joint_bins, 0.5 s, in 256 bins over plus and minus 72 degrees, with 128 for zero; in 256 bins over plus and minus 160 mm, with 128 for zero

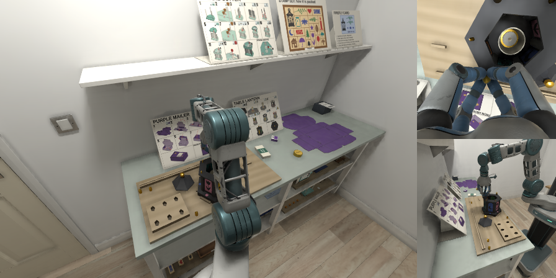R joints 49 -29 16 96 29 66 -86, 491 -337 195, -7 -18 -98, 77 61 -17, 10, tips 0 -14 157, 14 0 157, 0 15 157, -15 0 157. Torso joints 585. Base. Camera 7 107 753, 63 -52 -58, -64 -77 0

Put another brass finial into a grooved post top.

129 128 129 131 124 125 131 0 128 128 128 128 128 128 128 128 128 128 128 128 128 128 128 128
